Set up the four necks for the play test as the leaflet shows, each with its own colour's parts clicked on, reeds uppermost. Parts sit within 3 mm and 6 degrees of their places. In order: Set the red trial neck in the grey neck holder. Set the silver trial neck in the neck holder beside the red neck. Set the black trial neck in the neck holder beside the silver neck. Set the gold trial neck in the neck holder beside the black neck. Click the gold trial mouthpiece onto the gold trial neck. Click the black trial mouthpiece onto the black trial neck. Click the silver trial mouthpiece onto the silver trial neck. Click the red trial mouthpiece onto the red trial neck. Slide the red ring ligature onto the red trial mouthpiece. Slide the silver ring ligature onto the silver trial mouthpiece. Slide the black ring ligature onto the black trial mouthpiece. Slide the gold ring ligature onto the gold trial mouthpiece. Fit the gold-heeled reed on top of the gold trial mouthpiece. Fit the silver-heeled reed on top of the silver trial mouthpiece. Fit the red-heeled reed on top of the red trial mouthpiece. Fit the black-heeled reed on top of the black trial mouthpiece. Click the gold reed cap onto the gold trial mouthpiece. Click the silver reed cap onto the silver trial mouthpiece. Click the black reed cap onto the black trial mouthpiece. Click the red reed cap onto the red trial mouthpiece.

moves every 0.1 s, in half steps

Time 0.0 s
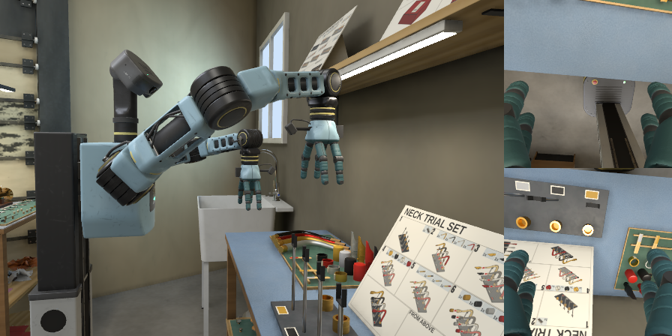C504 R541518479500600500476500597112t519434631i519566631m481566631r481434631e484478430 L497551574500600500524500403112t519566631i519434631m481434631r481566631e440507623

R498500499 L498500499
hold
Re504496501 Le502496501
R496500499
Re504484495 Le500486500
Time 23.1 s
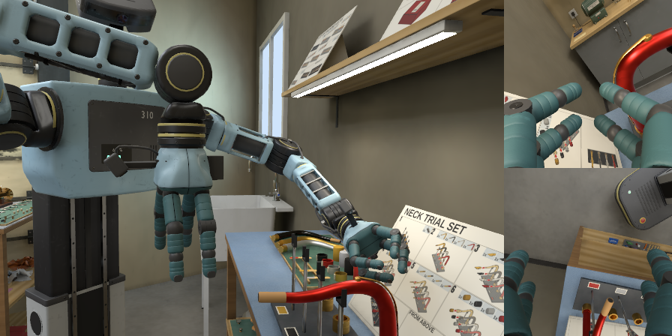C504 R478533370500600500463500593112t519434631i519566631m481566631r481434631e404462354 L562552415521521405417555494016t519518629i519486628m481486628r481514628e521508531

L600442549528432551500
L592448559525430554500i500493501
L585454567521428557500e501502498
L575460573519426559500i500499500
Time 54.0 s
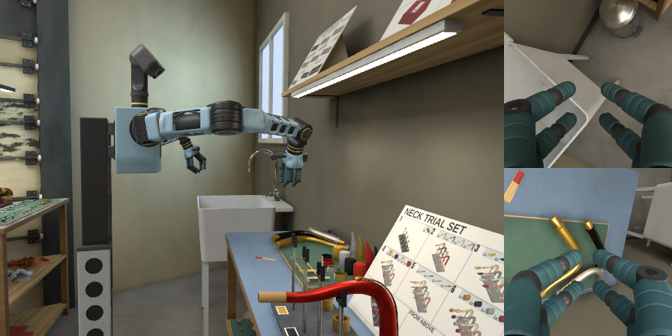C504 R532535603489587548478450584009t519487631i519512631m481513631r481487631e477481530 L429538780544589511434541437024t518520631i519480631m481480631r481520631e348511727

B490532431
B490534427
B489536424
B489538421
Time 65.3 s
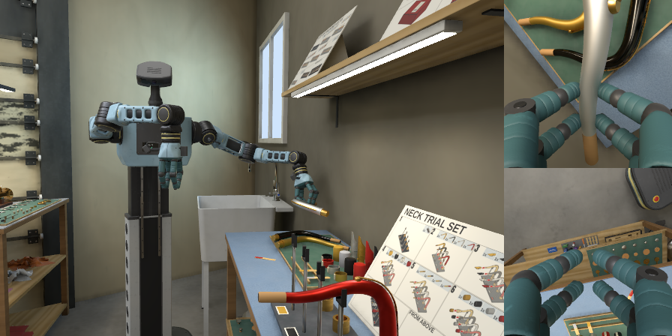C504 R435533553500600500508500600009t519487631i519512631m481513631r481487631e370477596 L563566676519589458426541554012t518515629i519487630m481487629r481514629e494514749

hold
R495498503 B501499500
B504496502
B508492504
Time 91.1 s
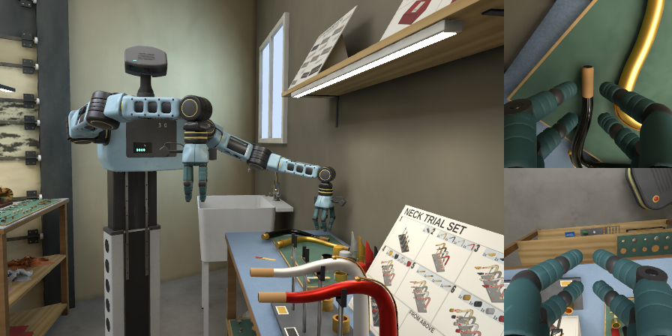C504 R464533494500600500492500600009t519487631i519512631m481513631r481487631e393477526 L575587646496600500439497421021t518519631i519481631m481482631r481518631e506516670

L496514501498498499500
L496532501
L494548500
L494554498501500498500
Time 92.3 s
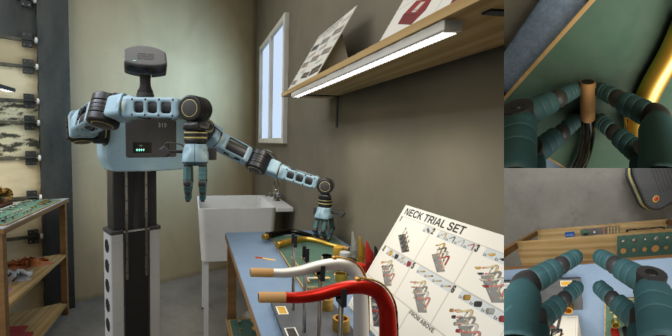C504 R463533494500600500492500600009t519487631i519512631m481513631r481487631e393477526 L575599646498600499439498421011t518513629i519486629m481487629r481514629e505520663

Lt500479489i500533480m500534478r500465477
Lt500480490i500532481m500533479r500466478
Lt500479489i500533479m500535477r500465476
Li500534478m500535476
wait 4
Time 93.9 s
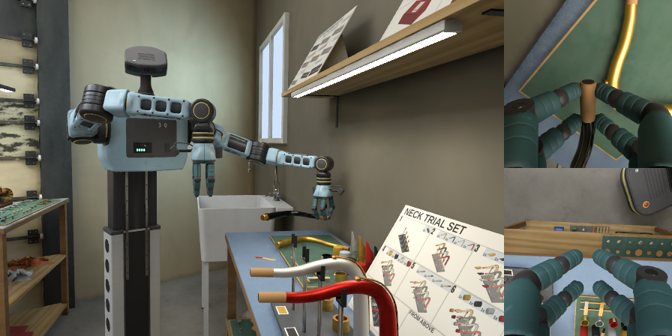C504 R466533516500600499479501598009t519487631i519512631m481513631r481487631e389473524 L574573643501600496434498425009t518512628i519487628m481487629r481513629e505511677

L449390431478552484500e484426570
L439404415473560481500e478464554
L433412409471564478500e471514539
L431418406469568473500
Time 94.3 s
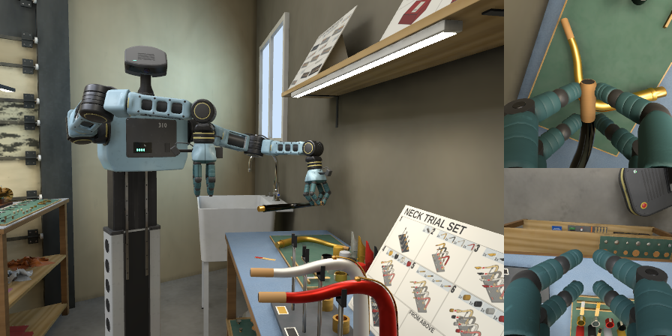C504 R466533517500600500478500597009t519487631i519512631m481513631r481487631e389472524 L565557628509597479412498452009t518512628i519487628m481487629r481513629e501503688

L430420404466570470500
L429422400464572467500
L429426395463570465500
L428430391462570462500
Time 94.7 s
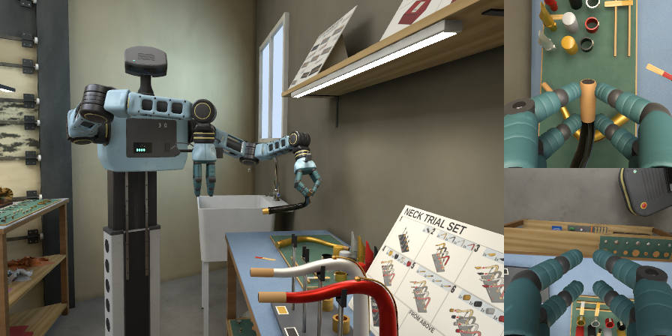C504 R466533517500600500478500597009t519487631i519512631m481513631r481487631e389473524 L553544610515588455401512491009t518512628i519487628m481487629r481513629e496512691

L427436388460566460500e487530496
L425442388459564457500e490528493
L424446385458562455500e490530491
L424450383454558454500e493534481
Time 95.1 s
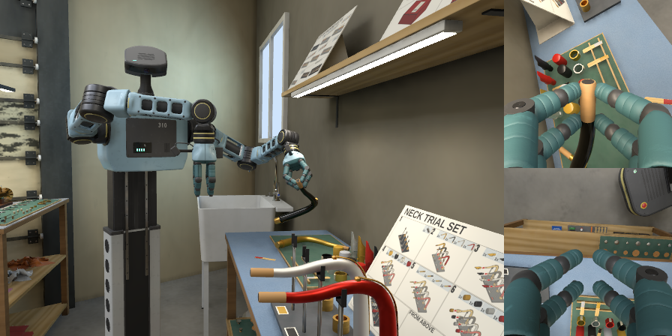C504 R466533517500600500478500597009t519487631i519512631m481513631r481487631e389472524 L543535592514573434408534519009t518512628i519487628m481487629r481513629e494518690

L423454381453554451500i500533479r500464475e495536475
L422460378451548451500e497540470
L422466378449544448500
L422474378448540447500
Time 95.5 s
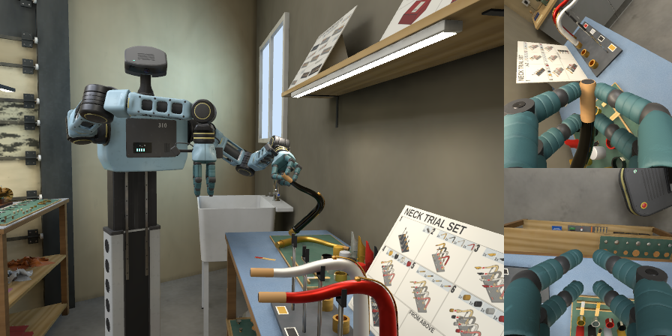C504 R466533517500600500478500597009t519487631i519512631m481513631r481487631e389473524 L528528568508545411434569529009t518512628i519487629m481487629r481513629e493524685

L420482376446534447500
L420492376445528449500
L422500378447522449500
L429504389451516455500
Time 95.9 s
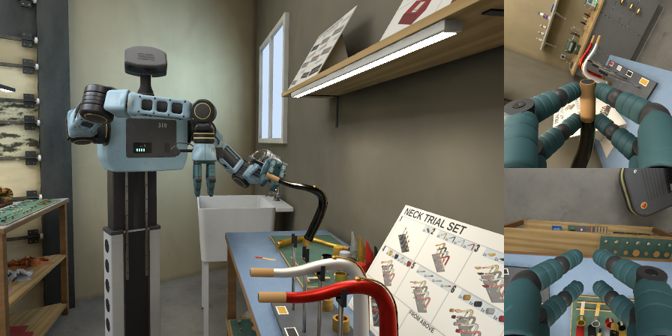C504 R466533517500600500478500597009t519487631i519512631m481513631r481487631e389473524 L515526547501514401461591513009t518512628i519487629m481487629r481513629e490535674

L441506410461512464500
L461504445476506477500
L481500475
hold
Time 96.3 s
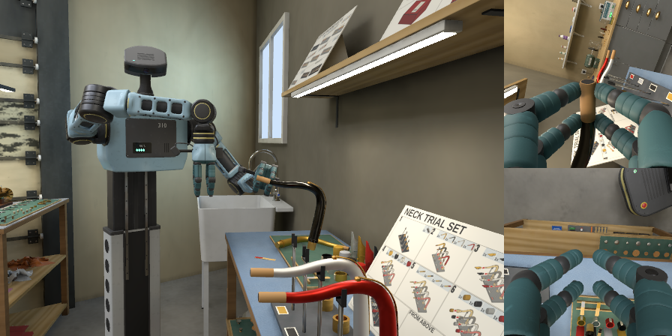C504 R466533516500600500478500597009t519487631i519512631m481513631r481487631e389472524 L510527537498500400473596501009t518512628i519487629m481487629r481513629e486542664

L496498501499500497500
hold
hold
hold
hold
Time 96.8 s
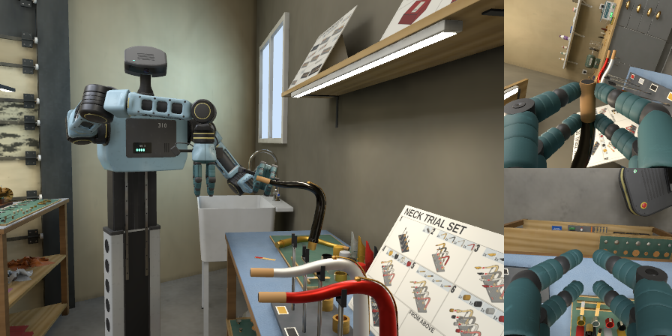C504 R466533517500600500478500597009t519487631i519512631m481513631r481487631e389473524 L509527537498500400474596500009t518512628i519487629m481487629r481513629e486542664

hold
Lt500480489m500535475r500464474 B502498501
B507493502
B514485504
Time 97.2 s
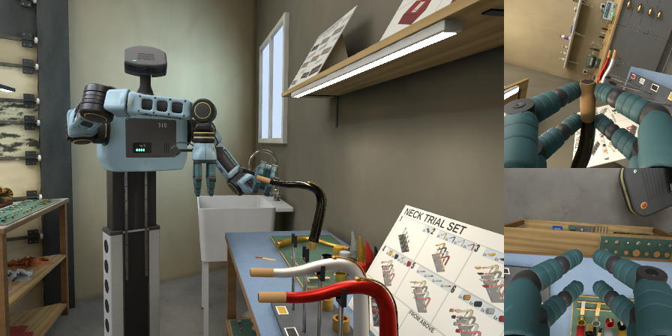C504 R466532515500600500477500597009t519487631i519512631m481513631r481487631e389473522 L510527536498500400474596500009t518512628i519487629m481488629r481513629e486542663

B521478505
B527472507
B533466509
B538461510
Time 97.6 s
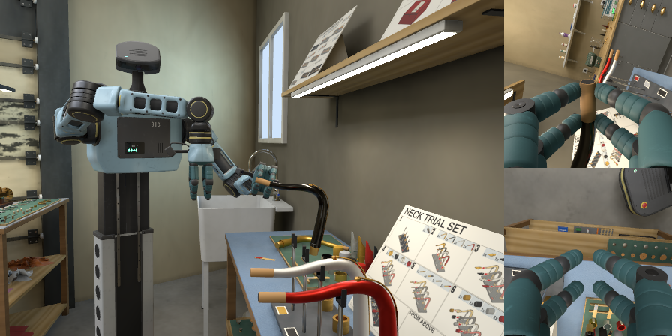C504 R466533499500600500475500597009t519487631i519512631m481513631r481487631e389473507 L509527521501500400474596500009t518512628i519487629m481488629r481513629e483542649

L497496501 B542457511
B545454512
B548451513
B549450513
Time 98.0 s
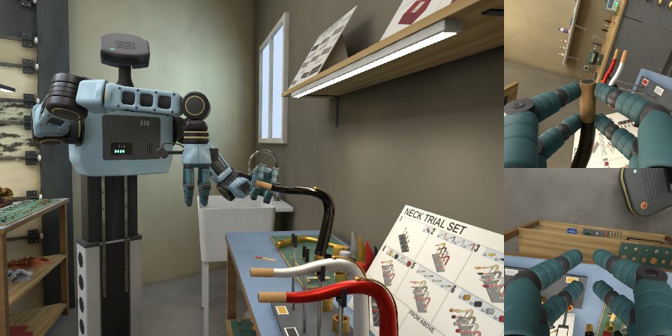C504 R466533474500600500472500596009t519487631i519512631m481513631r481487631e389473480 L509527498504500400474596499009t518512628i519487629m481488629r481513629e478542625

B550450514
B549450514
B548451513
Lt500480490 B545454512
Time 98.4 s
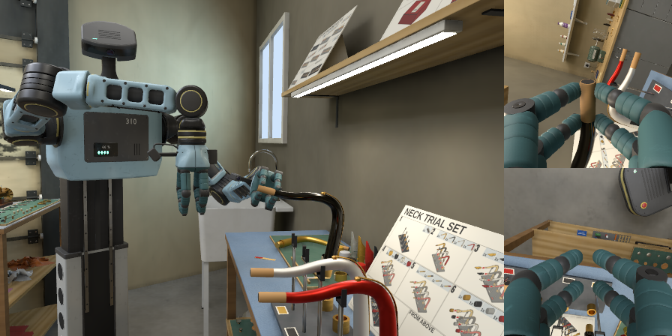C504 R468533448500600500468500595009t519487631i519512631m481513631r481487631e391473451 L510527473508500400474596498009t518512628i519487629m481488629r481513629e474542600

B542457511
B537462510
B532467509
B526473507
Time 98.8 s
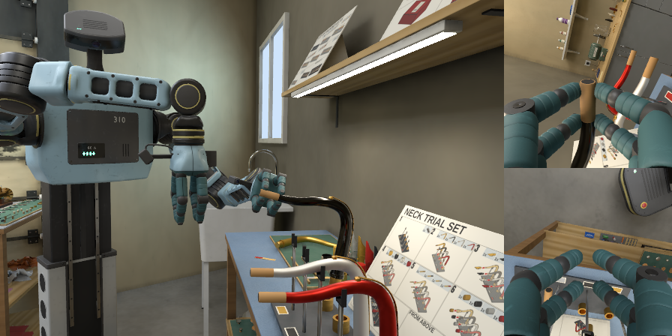C504 R470533428500600500465500594009t519487631i519512631m481513631r481487631e393472428 L511527455511500401474596497009t518512628i519487629m481488629r481513629e471542580

B521478505
B514485504
B507493502
hold
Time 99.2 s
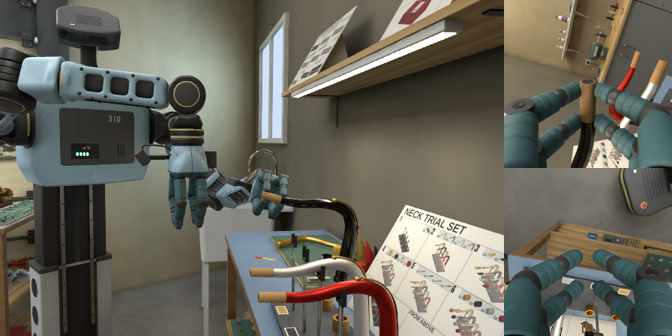C504 R471533422500600501464500593009t519487631i519512631m481513631r481487631e394472419 L511527448512500401474597497009t518512628i519487629m481488629r481513629e471542571

hold
hold
hold
L497500495501500498500
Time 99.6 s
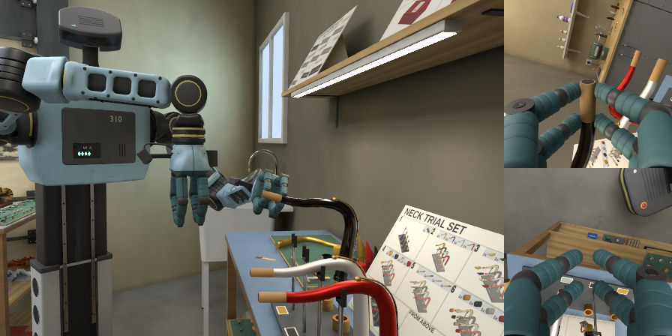C504 R471533423500600500464500593009t519487631i519512631m481513631r481487631e394473419 L511527450512500401474596497009t518512628i519487629m481488629r481513629e471542571

hold
hold
hold
hold
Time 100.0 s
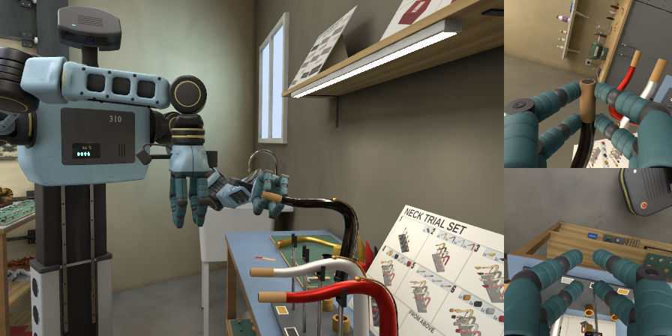C504 R471533423500600500464500593009t519487631i519512631m481513631r481487631e394473419 L511527449512500401474597497009t518512628i519487629m481488629r481513629e471542571

hold
hold
L496502499
L497524501
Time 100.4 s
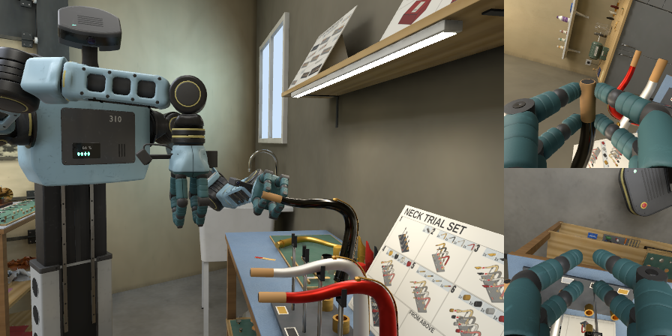C504 R471533423500600500464500593009t519487631i519512631m481513631r481487631e394473419 L511527449512500401474597497009t518512628i519487629m481488629r481513629e471542571

L498548506
L498564506
L497566503
L496546501
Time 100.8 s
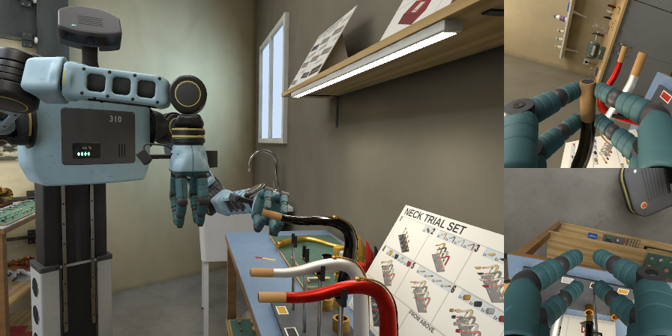C504 R471533423500600500464500593009t519487631i519512631m481513631r481487631e394473419 L512538450512500401474597497009t518512628i519487629m481488629r481513629e465546570

hold
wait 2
Lt500481491r500463473
hold
hold
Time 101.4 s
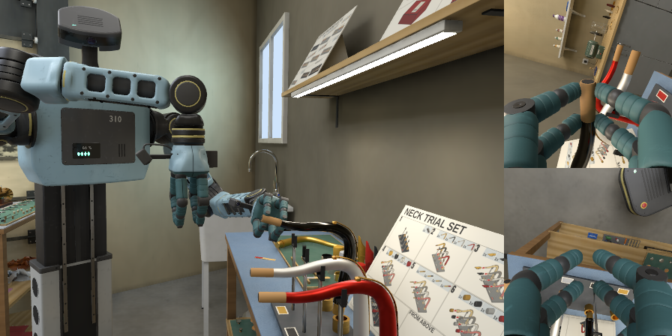C504 R471533423500600500464500593009t519487631i519512631m481513631r481487631e394473419 L511540450512500401474597497009t518512629i519487629m481488629r481513629e464547569

L498508499501502498500
L500516500503502497500
L502518501
L506514502503502499500
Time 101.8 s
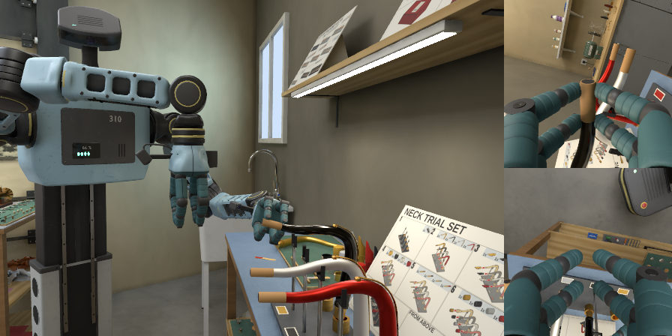C504 R471533423500600500464500593009t519487631i519512631m481513631r481487631e394473419 L512542450511501401475597498009t518512629i519487629m481488629r481513629e463548568

L504512501501502498500
L502514501501500496500
L490518499501500492500
L480522498502500488500
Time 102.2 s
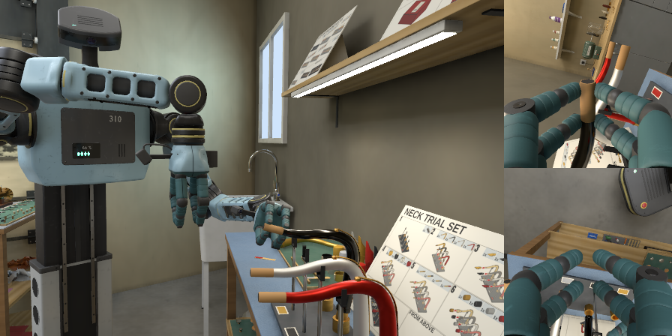C504 R471533423500600500464500593009t519487631i519512631m481513631r481487631e394473419 L512545450510501401476597498009t518512629i519487629m481487629r481513629e462549567

L475528498503500484500
L475530498503500484500
L475532498503500484500
L477532499502500486500
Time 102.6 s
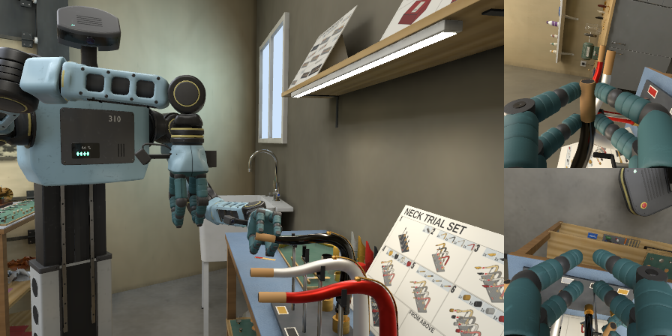C504 R471533423500600500464500593009t519487631i519512631m481513631r481487631e394473419 L508549449510501401485599500009t518512629i519487629m481487629r481513629e458551566

L477534499502500486500
L479534500502500486500
L479532500500500487500
L479528500502500488500
